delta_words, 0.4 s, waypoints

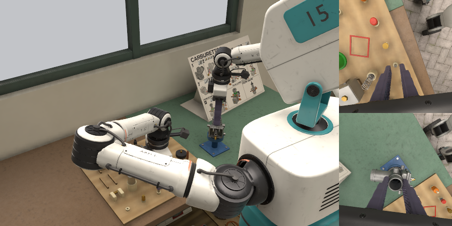R 189 772 1125, 0 100 0, -16 0 -99, 34. L -32 853 864, -1 100 0, 36 0 -93, 22. Base. Camera 914, 0 55 83, 100 -1 0

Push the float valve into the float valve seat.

R up 1 close 34 L down 19 tipaway 0 B500500500
